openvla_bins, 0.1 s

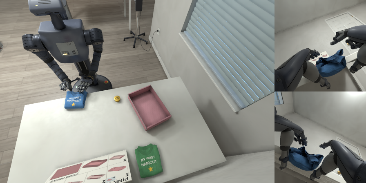R -546 2 1009, 49 76 -41, 5 -50 -86, 96, tips 15 -12 123, 24 101 126, 6 106 125, -10 40 66, -22 39 60. L -455 5 1021, -17 96 -22, -9 21 97, 96, tips 15 12 123, 21 -105 124, 4 -106 125, -13 -107 122, -28 -101 104. Base. Camera 1677, 5 -53 -85

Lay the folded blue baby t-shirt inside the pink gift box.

130 132 126 128 128 128 255 128 128 128 128 128 128 128 128 128 128 128 128 128 128 128 129 131 126 128 128 128 255 128 128 128 128 128 128 128 128 128 128 128 128 128 128 128 128 128 128
